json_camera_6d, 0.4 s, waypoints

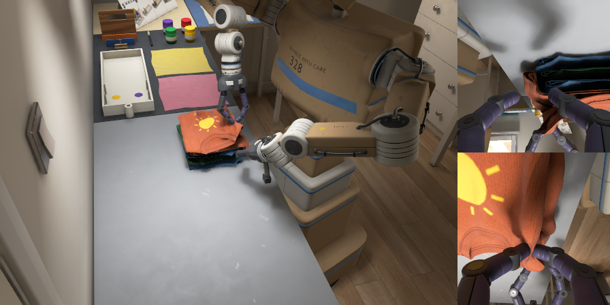R 20 -102 1205, 7 93 36, 95 -17 25, 0, tips 0 -11 144, 0 5 143. L 70 -2 1156, -22 1 98, -97 13 -22, 34, tips 0 25 146, 0 -25 147. Base. Camera 1584, 4 -76 -65
{"right": {"position": [0.020, -0.102, 1.205], "rotation": [-0.296, -0.322, 0.899, 0.952, -0.173, 0.251], "gripper": 0.000, "thumb": [0.000, -0.011, 0.144], "index": [0.000, 0.005, 0.143]}, "left": {"position": [0.070, -0.002, 1.156], "rotation": [0.131, 0.991, 0.016, -0.967, 0.131, -0.219], "gripper": 0.034, "thumb": [0.000, 0.025, 0.146], "index": [0.000, -0.025, 0.147]}, "base": [0.000, 0.000, 0.000]}

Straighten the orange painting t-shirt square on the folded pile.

{"right": {"position": [0.013, -0.115, 1.199], "rotation": [-0.296, -0.323, 0.899, 0.952, -0.173, 0.251], "gripper": 0.000, "thumb": [0.000, 0.014, 0.130], "index": [0.000, -0.027, 0.121]}, "left": {"position": [0.070, -0.002, 1.156], "rotation": [0.131, 0.991, 0.016, -0.967, 0.131, -0.219], "gripper": 0.034, "thumb": [0.000, 0.026, 0.146], "index": [0.000, -0.025, 0.147]}, "base": [0.000, 0.000, 0.000]}
